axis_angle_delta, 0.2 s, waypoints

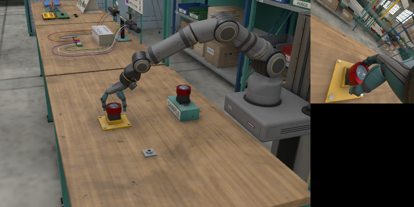R 641 -111 64, -2 1 -100, 85 -53 -3, 63, tips 12 2 104, 21 77 105, 6 77 105. Base. Camera 887 1089 653, -29 -86 -42, -95 31 2

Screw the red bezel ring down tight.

position: 0.2 0.1 0.5; rotation: 0.00 -0.03 1.00 36.5; gripper: 6.3; thumb: 0.1 0.0 0.0; index: 0.0 0.0 0.0; middle: 0.0 0.0 0.0
base: 0.0 0.0 0.0
